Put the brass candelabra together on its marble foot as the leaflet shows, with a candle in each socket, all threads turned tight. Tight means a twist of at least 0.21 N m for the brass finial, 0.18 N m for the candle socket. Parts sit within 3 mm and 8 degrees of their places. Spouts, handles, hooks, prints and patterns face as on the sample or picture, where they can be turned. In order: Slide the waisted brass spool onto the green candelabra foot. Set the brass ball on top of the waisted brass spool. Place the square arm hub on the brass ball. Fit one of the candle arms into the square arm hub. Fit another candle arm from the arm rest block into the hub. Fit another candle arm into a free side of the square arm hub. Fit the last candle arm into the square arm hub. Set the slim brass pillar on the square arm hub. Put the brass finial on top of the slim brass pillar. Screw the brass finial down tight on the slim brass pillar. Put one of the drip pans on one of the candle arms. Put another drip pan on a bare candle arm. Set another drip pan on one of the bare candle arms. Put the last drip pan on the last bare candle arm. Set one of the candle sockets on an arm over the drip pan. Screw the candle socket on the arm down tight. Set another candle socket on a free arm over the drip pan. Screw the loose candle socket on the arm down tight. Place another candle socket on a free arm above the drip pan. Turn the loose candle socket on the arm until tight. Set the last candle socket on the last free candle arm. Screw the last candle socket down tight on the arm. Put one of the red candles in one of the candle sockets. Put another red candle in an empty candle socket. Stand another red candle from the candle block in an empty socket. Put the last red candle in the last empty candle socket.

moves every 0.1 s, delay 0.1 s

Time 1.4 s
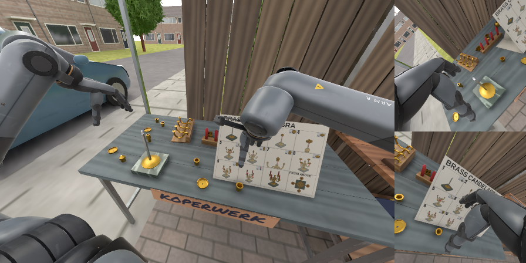C536 R541573327499600500548501588096t517487622i529606624m506607625r482607621e605532256 L428549350500600501452500412096t517513622i529394623m506393625r482393621e384563272 E529535

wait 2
R497502499500500502500
R493506498499501506500
R488511496499501510500
R484513494498502513500
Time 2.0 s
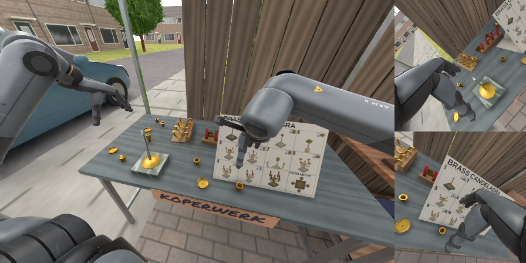C536 R539575326494600499549504587096t517487622i529606623m506607625r482607621e605534256 L428549350500600501452500412096t517513622i529394623m506393625r482393621e384563272 E529535

R479515492497503517500
R474517490497504522500
R470517488495506526500
R467514485493508529500e506529495
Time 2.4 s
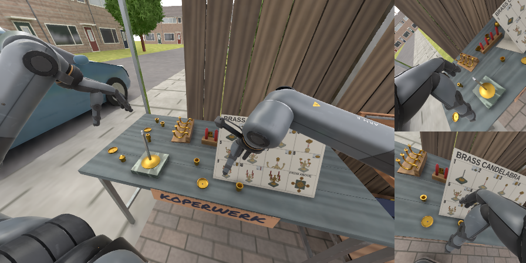C536 R528582323466594496550522584096t517487622i529606623m506607625r482607621e607542256 L428549350500600501452500412096t517513622i529394623m506393625r482393621e384563272 E529535

R464510483492509532500e505532493
R463506481489511535500e506536490
R463500480486514538500
R466493481483516541500
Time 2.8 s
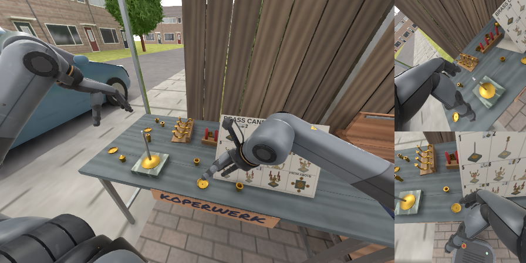C536 R511584315425566493543556571096t517487622i529606623m506607625r482607621e609556253 L428549350500600501452500412096t517513622i529394623m506393625r482393621e384563272 E529535

R470485483480518543500
R477479485476519545500
R485473489472520546500
R495469493469521547500e495544469
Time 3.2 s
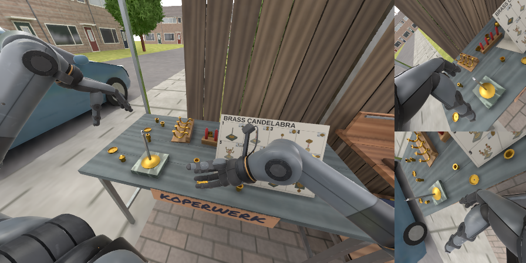C536 R499574309400506506508592538096t517487622i529606623m506607625r482607621e609576245 L428549350500600501452500412096t517513622i529394623m506393625r482393621e384563272 E529535

R506468498467521549500e493543464
R518469502464520550500e489544460
R529473506462519551500
R539479509461518552500
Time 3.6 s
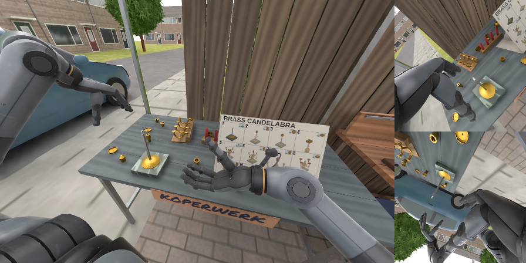C536 R504559310425453547446584497096t517487622i529606623m506607625r482607621e606594231 L428549350500600501452500412096t517513622i529394623m506393625r482393621e384563272 E529535

R548486510461517552500
R556495509462515553500
R561505507464514554500e472529448
R563515504466514554500e468525448
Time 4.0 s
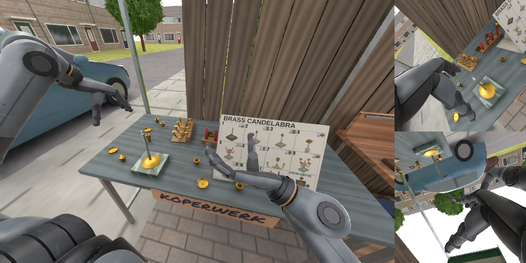C536 R528555315481456588402514485096t517487622i529606623m506607625r482607621e599608211 L428549350500600501452500412096t517513622i529394623m506393625r482393621e384563272 E529535

R564522500468514553500e469518449
R563529495471513552500
R560535490474514551500
R555539485477514550500
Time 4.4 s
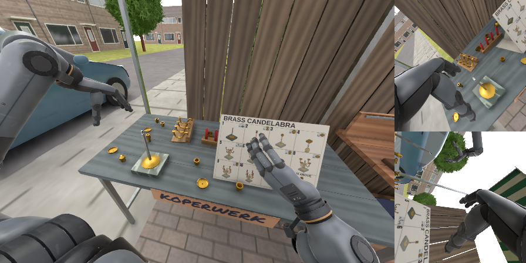C536 R556567315517502598422439515096t517487622i529606623m506607625r482607621e587615190 L428549350500600501452500412096t517513622i529394623m506393625r482393621e384563272 E529535

R550541481480515547500
R545542477482515544500e471496462
R540541475485515540500e475492465
R535539473487516536500e476491469
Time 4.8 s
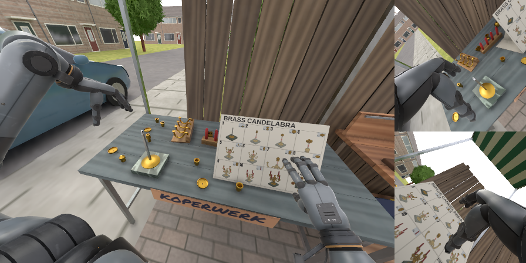C536 R577586306521544587483414548096t517487622i529606623m506607625r482607621e574615171 L428549350500600501452500412096t517513622i529394623m506393625r482393621e384563272 E529535

R529535473489515533500e476490473
R523532473491514529500e479490477
R518528475492513524500e482490480
R515524478493512520500e485491484
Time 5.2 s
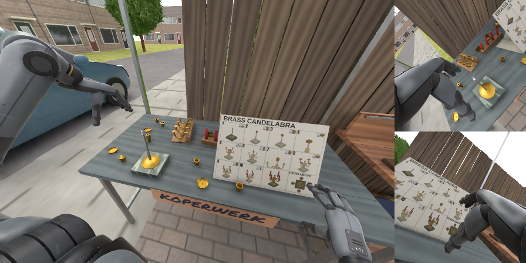C536 R589602293512564576534426558096t517487622i529606623m506607625r482607621e565610159 L428549350500600501452500412096t517513622i529394623m506393625r482393621e384563272 E529535

R512519481495510517500e488492487
R509515485497508513500e490494490
R505510489498505508500e493496493
R502505494498503504500e496498497
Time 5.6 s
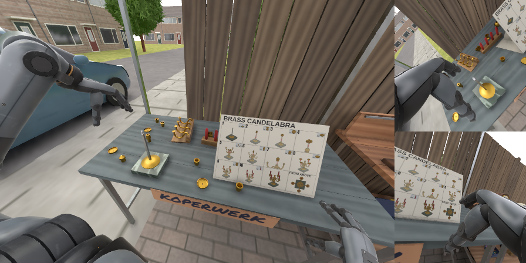C536 R593610285505571570557440556096t517487622i529606623m506607625r482607621e559607153 L428550350500600501452500412096t517513622i529394623m506393625r482393621e384563272 E529535

R501502498
hold
hold
hold
R501493500499496501500e536484492
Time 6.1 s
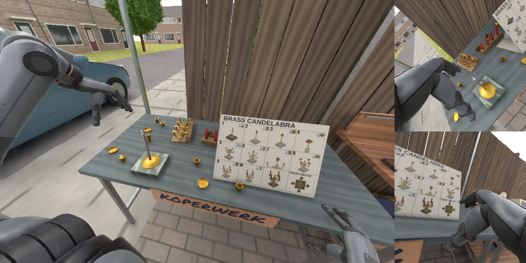C536 R594611284505572569560442556096t517487622i529606623m506607625r482607621e558606152 L428549350500600501452500412096t517513622i529394623m506393625r482393621e384563272 E529535

R502486501499492502500e573461486
R504481501499490502500e589439489
R504478502498489502500e582424497
R502475504497487502500e562425504
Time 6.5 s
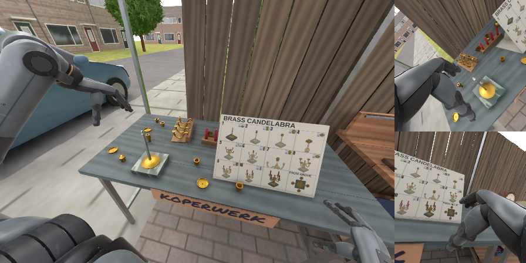C536 R594604285495573568554445563096t517487622i529606623m506607625r482607621e582592148 L428549350499600501452500412096t517513622i529394623m506393625r482393621e383563272 E529535

R501472505497486502500e540434508
R502468506497485503500
R503465506497484503500
R504464506497483502500
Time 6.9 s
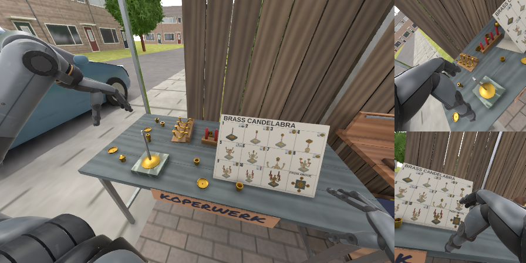C536 R594592287478576562541450576096t517487622i529606623m506607625r482607621e603562150 L428549350500600501452500412096t517513622i529394623m506393625r482393621e384563272 E529535

R503464507497483501500
R502463508497483502500e508454518
R501463508497483502500e508471519
R502466507496483501500e509485519
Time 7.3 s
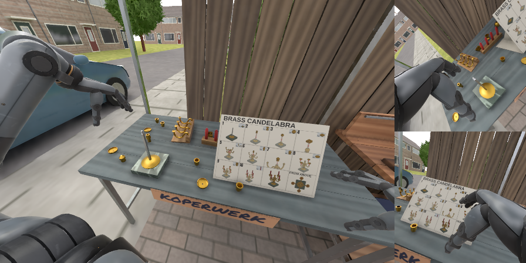C536 R595577290461578550521455587096t517487622i529606623m506607625r482607621e608539157 L428550350500600501452500412096t517513622i529394623m506393625r482393621e384563272 E529535

R503467507496483501500e511492522
R503468507495483501500e511490524
R502470507495483501500e510486527
R501473507496483501500
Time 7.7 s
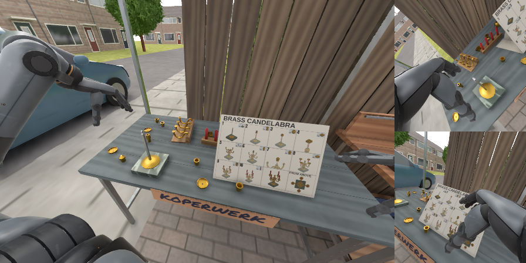C536 R595563292449580533499461592096t517487622i529606623m506607625r482607621e612534166 L428549350500600501452500412096t517513622i529394623m506393625r482393621e384563272 E529535

R502476507496483500500
R502483506496483500500
R500489504497486500500
R500495502498493500500
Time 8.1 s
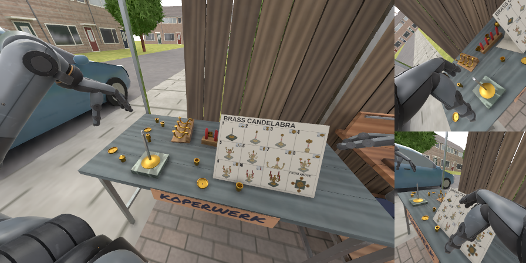C536 R596554294443581514476467591096t517487622i529606623m506607625r482607621e614525179 L428549350500600501452500412096t517513622i529394623m506393625r482393621e384563272 E529535

R500499500
hold
hold
R500499500 L500498500
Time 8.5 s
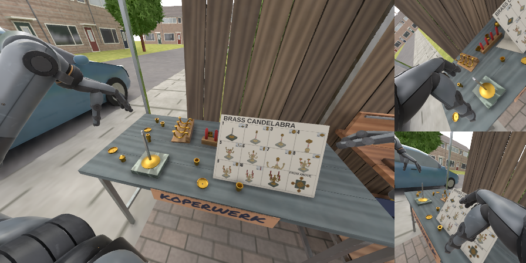C536 R595553294443581511473468591096t517487622i529606623m506607625r482607621e614523182 L428549350500600501452500412096t517513622i529394623m506393625r482393621e384563272 E529535

R500493500e500492500 L500492500e500492500
R500484500e500482500 L500484500e500484500
R500476500e500476500 L500477499e500477500
R500473500e500476500 L500474499e500475501
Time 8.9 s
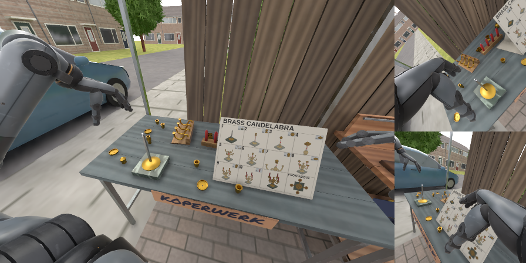C536 R596553294443581511473468591096t517487622i529606623m506607625r482607621e614524182 L428549350500600501452500412096t517513622i529394623m506393625r482393621e384564272 E529535

R500472500e499476500 L500472500e500474502
R500477500e499478500 L500476501e500477502
R500480500e500481500 L500480500e500480500
R500484500e501482500 L500484500e500483498
